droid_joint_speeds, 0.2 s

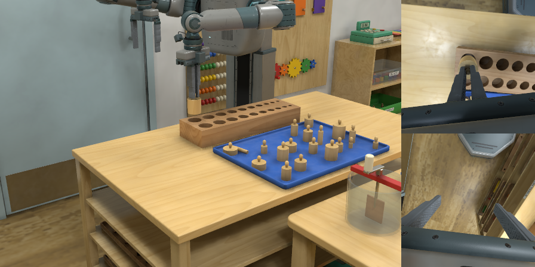R joints 104 32 -85 115 -74 96 -96, 511 -109 1017, 0 0 -100, 0 100 0, 128. L joints 100 43 -100 79 -82 89 -55, 699 335 927, 0 0 -100, -100 1 0, 11. Torso joints 625. Base. Camera 1992 1497 1432, -70 -62 -35, -66 76 -1

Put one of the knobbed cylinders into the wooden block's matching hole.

[0.00, 0.00, 0.00, -0.01, 0.00, 0.00, 0.00, 0.00, -0.17, 0.02, -0.03, 0.04, -0.10, -0.17, 0.02, 1.00, 0.000, 0.000, 0.000, 0.00]
